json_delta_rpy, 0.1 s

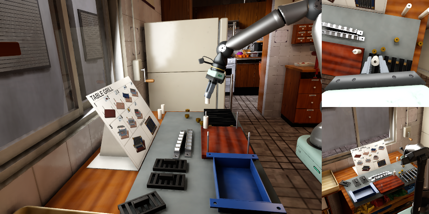R 522 -146 164, 34 8 -94, 25 -97 0, 20. Base. Camera 568 865 410, 17 -94 -29, -98 -17 -5

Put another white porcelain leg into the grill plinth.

{"arm": {"position": {"x": -18.4, "y": 12.3, "z": 5.2}, "grip": 0.13}}
